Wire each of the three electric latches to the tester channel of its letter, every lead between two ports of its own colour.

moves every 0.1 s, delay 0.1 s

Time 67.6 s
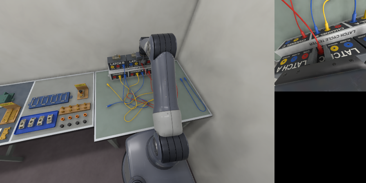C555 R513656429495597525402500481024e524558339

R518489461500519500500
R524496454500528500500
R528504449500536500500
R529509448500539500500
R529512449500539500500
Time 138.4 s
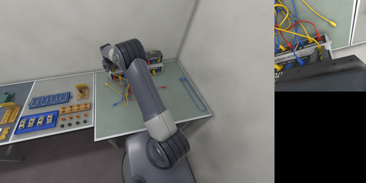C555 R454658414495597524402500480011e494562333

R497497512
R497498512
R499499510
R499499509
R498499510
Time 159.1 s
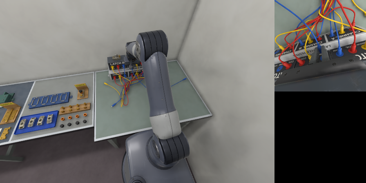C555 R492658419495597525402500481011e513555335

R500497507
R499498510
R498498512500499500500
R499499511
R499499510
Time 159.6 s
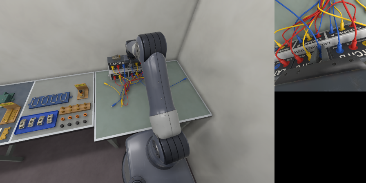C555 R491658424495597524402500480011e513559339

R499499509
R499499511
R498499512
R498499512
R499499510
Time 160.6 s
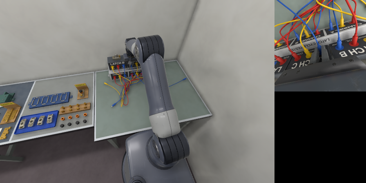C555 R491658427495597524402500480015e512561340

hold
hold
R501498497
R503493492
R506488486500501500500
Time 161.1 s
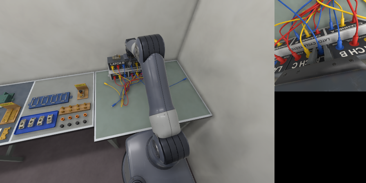C555 R491656425496597525402501480024e513559339

R514485475500505500500
R523486466501508500500
R534491464501512500500
R544498468501515500500
R552504479501517500500
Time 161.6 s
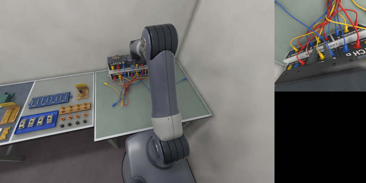C555 R506652409500596527400501498024e520545326

R556505489501516500500
R560507495500517500500
R561506498501517500500
R561507499501517499500
R561506498501517499500
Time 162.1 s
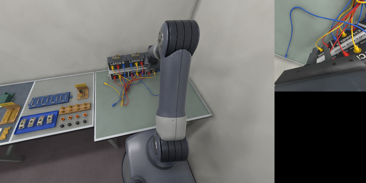C555 R538655406509596527404500530024e532544326

R560506498501516499500
R560507499501516499500
R559511502501517499500
R557514504501517499500
R556518507501517498500
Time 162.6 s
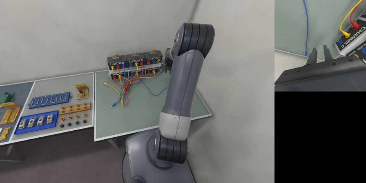C555 R573662406519595524421501561024e545549330

R555521509501516498500
R555524510501516499500
R554523510501517499500
R551522510501516498500
R547520509501514498500
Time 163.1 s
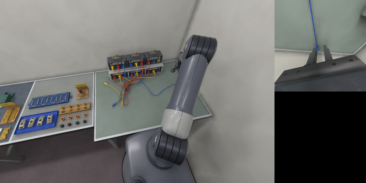C555 R603675412528595517443501582024e559565340

R535515506501511499500
R522509504501507499500
R510503502501503499500
hold
hold
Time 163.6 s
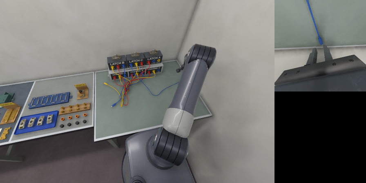C555 R612679413530594516451501587024e565573343

R499499499500500500500
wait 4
R499499499
hold
hold
hold
R498504501
R497510502
R497515501
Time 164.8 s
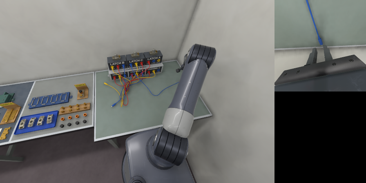C555 R611680414530594516451501587024e565574344

R498517501
R499515500
R499512499
R500506499501500500500
R500502499
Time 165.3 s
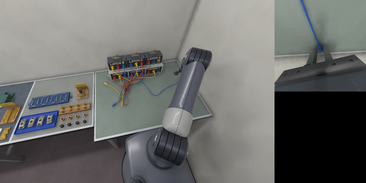C555 R610689414530594516451501587024e565579346

R500500499
R500500499500500500476
hold
hold
hold
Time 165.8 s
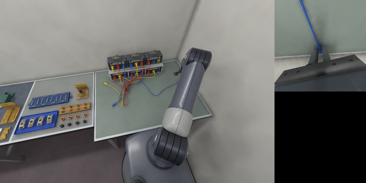C555 R610689414530594516451501587011e565579346

hold
hold
R497495498500499500500
R493489497500497500500
R485481496500492500500
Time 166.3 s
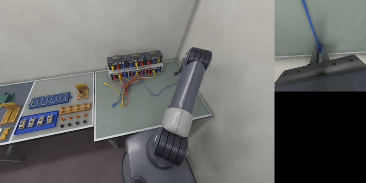C555 R608686414529594517448501585011e564576345

R476477494500485500500
R465479494500476500500
R456484495500469500500
R451489495500465500500
R449491496500464501500
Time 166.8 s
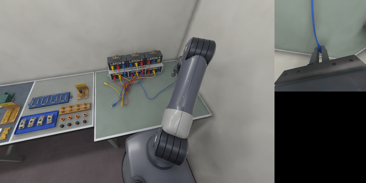C555 R589677412519594528415501553011e557562339

R447494499500463501500
R446497503500464500500
R448500507500467500500
R452502510500471501500
R463505515500479501500
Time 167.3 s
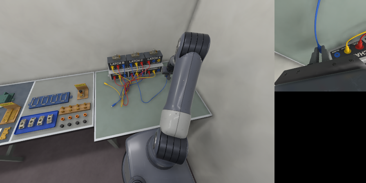C555 R561676415498594533400500492011e548559339

R475507519500487500500
R487506516500494500500
R496504510
R499502505
hold
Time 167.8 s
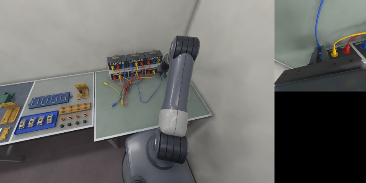C555 R553680422493594533402500480011e545564344

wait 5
R501499499
hold
hold
hold
R500498503
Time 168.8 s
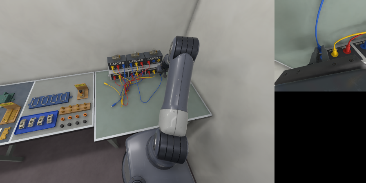C555 R554680422493594533402500480011e546564344

R499498507
R498498510
R498498512
R498499512
R498499510
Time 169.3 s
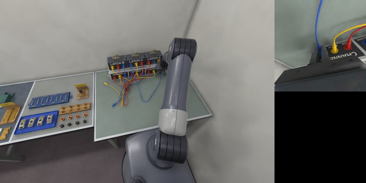C555 R553679428493594532402500480011e545568346

R499499509
R499499511
R498499512
R498499512
R499499510
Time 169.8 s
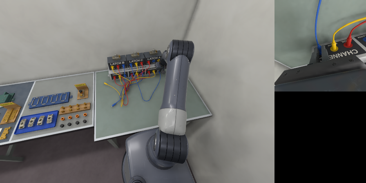C555 R552679431493595531402500480011e544570348

hold
hold
R500499505
R501499501503500500513
R501499500
hold
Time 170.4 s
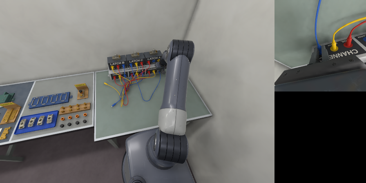C555 R552679430493594532402500480021e545569347

hold
R501498497
R501493493
R501487486500499500500
R500480473500494500500
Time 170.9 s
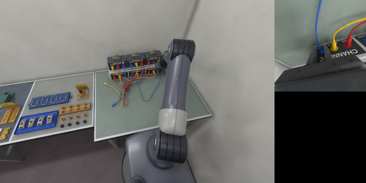C555 R553677428493594533402500480024e545566345

R497476462500488500500
R490476455499482500500
R484478450498477500500
R476482452499475500500
R469485456499474500500
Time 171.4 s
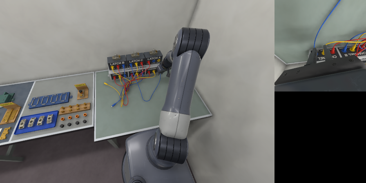C555 R547665406484595528413500451024e544548330

R461488458498473499500
R457490461499474499500
R455491462499474500500
R456491462499474500500
R455492464499474499500
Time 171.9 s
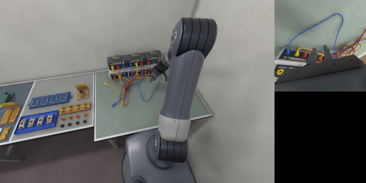C555 R522659382473595515451500413024e534539319

R454495466499474499500
R452499469499474499500
R450501470499474500500
R450502471499474500500
R451503472500475499500
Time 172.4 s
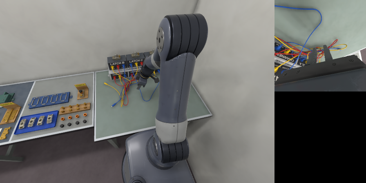C555 R495658366472596499499499400024e523536314

R453508474500475499500
R455513476500474500500
R456522479500474500500
R458528481500475500500
R462531483500476500500
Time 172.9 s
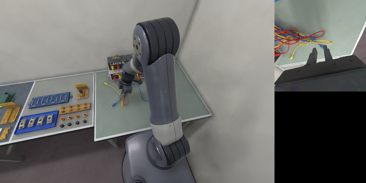C555 R473666354476596488542499409024e506542318

R465530485501477500500
R474522489501483500500
R484513492500490500500
R494506496500495500500
R499501499
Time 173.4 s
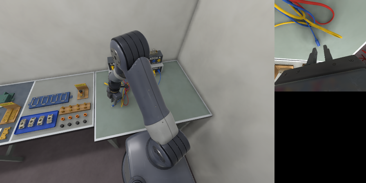C555 R458679348483597481569499428024e495551322

hold
hold
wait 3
R502500500
hold
hold
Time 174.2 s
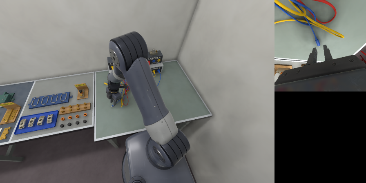C555 R458679349482597481569499428024e495551322

hold
R501504502500500501500
R501509504
R501514504
R500517502
R500515501
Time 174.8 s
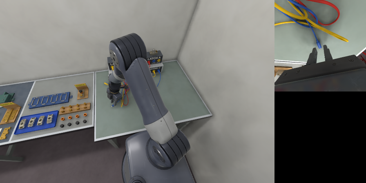C555 R458684350482596481569499428024e493555325

R501511499
R501506499
R501503499
hold
hold
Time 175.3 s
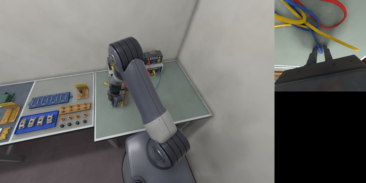C555 R458688350482597481569499428024e492557327

R501500500500500500476
hold
hold
hold
hold
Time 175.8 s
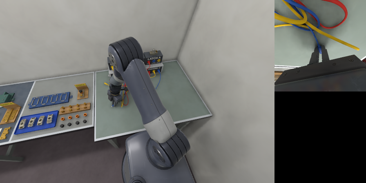C555 R458688350481597481569499428011e492557327

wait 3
R501494496500503500500
R502487492500508500500
R503478489500516500500
R506471488500523500500
R515469494500529500500
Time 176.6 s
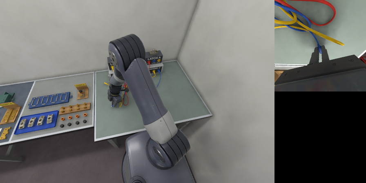C555 R459681347479597485555499417011e496549320

R525472502500534500500
R534474509500538500500
R540475514500541500500
R543477517500541500500
R543478518500539499500
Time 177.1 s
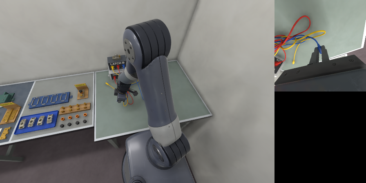C555 R475667350474597503488500401011e512536310

R541482520500534499500
R540486524500530499500
R537490529500525499500
R537491532500522500500
R536493532500520500500
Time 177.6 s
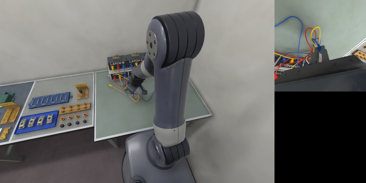C555 R497659364480597516435500424011e522533307

R537493532500520499500
R536494531500520499500
R536493532500520499500
R535493531500519499500
R532494528501518500500
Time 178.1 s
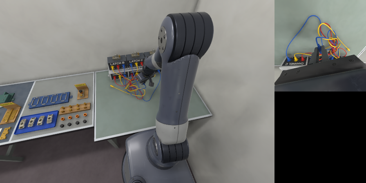C555 R518655383489597522410500457011e529535313

R524496520501513500500
R516497513500508499500
R507498506500504499500
hold
hold
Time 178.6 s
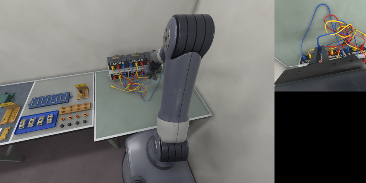C555 R526654389493597524404501471011e531537316

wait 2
R501499499
R501499500
R504499505
R508499511500501501500
R514499520500503501500
R519498529501504500500
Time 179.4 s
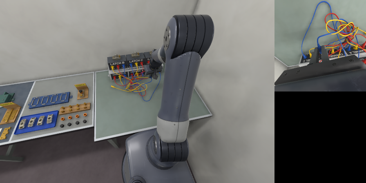C555 R528653393493597524404500472011e532538319

R522499535501504500500
R522500537501504500500
R520502542500504499500
R517505545500503499500
R511507542
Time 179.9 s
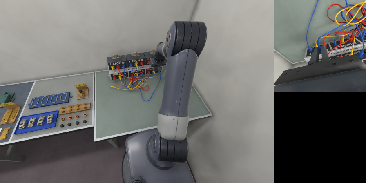C555 R540655416495597524402500479011e537550332

R506507535501501500500
R501506524
R499504514
R499501506
hold
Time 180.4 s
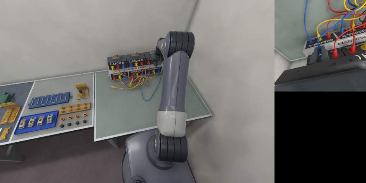C555 R541658428495597525402500480011e537559340

R500499499
hold
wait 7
R499499502
R498498506
R498499510
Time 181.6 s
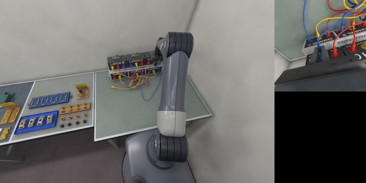C555 R540658430495597525402500480011e537559341

R498499512
R498499512
R499499509
R498499509
R498499511
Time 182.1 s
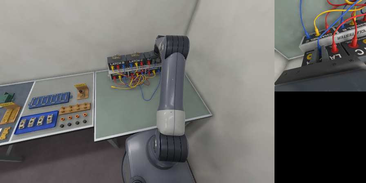C555 R540658436495597524402500480011e536564345

R497499511
R498499509
hold
hold
hold
R499499504
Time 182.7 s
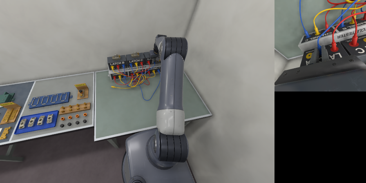C555 R539658437495597523402500480011e536566347

R500499500503500501513
R500499499
hold
hold
R500498497
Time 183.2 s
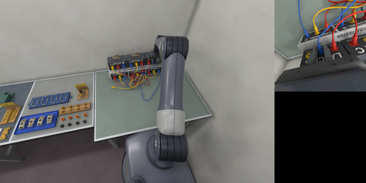C555 R539658436495597525402500480024e537564345

R501493492
R502488486500499500500
R499484474500496500500
R495484463500493500500
R487488456500490500500
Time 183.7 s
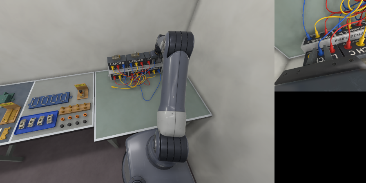C555 R538652425493597525403500475024e536554336

R479494454500487500500
R469497457499485500500
R461499461499485500500
R456500465500485500500
R456500468500485500500
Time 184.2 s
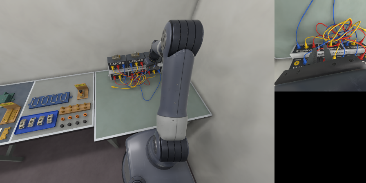C555 R520650403487597523414500450024e530541323

R455501469499485500500
R453502469499485500500
R453504473500485500500
R452507478500485501500
R450512483499485501500
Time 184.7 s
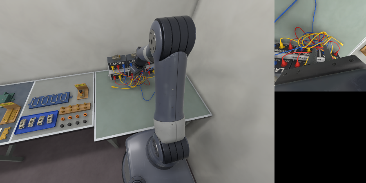C555 R494652389481597518431500427024e520539317

R449515487499485500500
R449516490500485500500
R451517492500485501500
R454521498500485501500
R458526505500485501500
